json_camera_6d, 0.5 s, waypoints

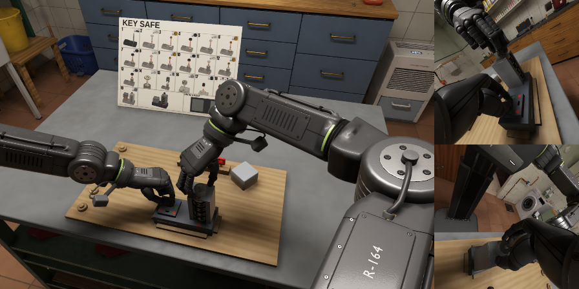R -34 90 624, 0 72 69, -84 37 -39, 32, tips 12 17 104, 20 62 105, 5 62 105, -8 34 55, -18 33 50. L -117 138 698, 31 75 58, -93 38 0, 0, tips 14 -40 101, 16 -46 105, 5 -38 53, -9 -36 47, -18 -35 43. Base. Camera 638, -1 -73 -69
{"right": {"position": [-0.034, 0.090, 0.624], "rotation": [0.536, 0.580, -0.613, -0.844, 0.372, -0.386], "gripper": 0.032, "thumb": [0.012, 0.017, 0.104], "index": [0.020, 0.062, 0.105], "middle": [0.005, 0.062, 0.105], "ring": [-0.008, 0.034, 0.055], "little": [-0.018, 0.033, 0.050]}, "left": {"position": [-0.117, 0.138, 0.698], "rotation": [0.222, 0.538, -0.813, -0.925, 0.379, -0.002], "gripper": 0.000, "thumb": [0.014, -0.040, 0.101], "index": [0.016, -0.046, 0.105], "middle": [0.005, -0.038, 0.053], "ring": [-0.009, -0.036, 0.047], "little": [-0.018, -0.035, 0.043]}, "base": [0.000, 0.000, 0.000]}

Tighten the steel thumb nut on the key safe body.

{"right": {"position": [-0.034, 0.091, 0.624], "rotation": [0.205, 0.672, -0.712, -0.979, 0.145, -0.145], "gripper": 0.019, "thumb": [0.012, 0.023, 0.105], "index": [0.020, 0.055, 0.105], "middle": [0.005, 0.057, 0.105], "ring": [-0.009, 0.034, 0.054], "little": [-0.018, 0.033, 0.050]}, "left": {"position": [-0.117, 0.143, 0.701], "rotation": [0.221, 0.536, -0.815, -0.928, 0.372, -0.007], "gripper": 0.000, "thumb": [0.015, -0.049, 0.097], "index": [0.017, -0.031, 0.098], "middle": [0.005, -0.038, 0.053], "ring": [-0.009, -0.036, 0.047], "little": [-0.018, -0.035, 0.043]}, "base": [0.000, 0.000, 0.000]}
